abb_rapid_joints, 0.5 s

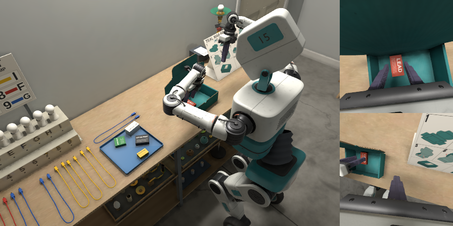R joints 110 52 -84 87 -70 105 -138, 473 -268 963, 1 18 -98, -1 -98 -18, 0. L joints 94 16 -90 94 -102 88 -102, 507 20 809, 28 0 -96, 0 -100 0, 56. Torso joints 201. Base. Camera -308 919 1858, 54 -48 -69, -71 -71 -6
T_ROB_R: MoveAbsJ [110.0,51.6,-83.5,87.4,-69.8,105.5,-138.1], vmax, fine, tool0;
T_ROB_R: g_MoveTo 0.0;
T_ROB_L: MoveAbsJ [94.3,16.3,-89.6,94.1,-101.7,87.8,-102.0], vmax, fine, tool0;
T_ROB_L: g_MoveTo 55.9;
Set_torso [201.2];
Set_base [0.0,0.0,0.0];

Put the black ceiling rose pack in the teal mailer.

T_ROB_R: g_MoveTo 0.1;
T_ROB_L: MoveAbsJ [100.0,27.5,-85.3,99.9,-95.5,95.3,-98.2], vmax, fine, tool0;
Set_base [0.0,-0.1,0.0];
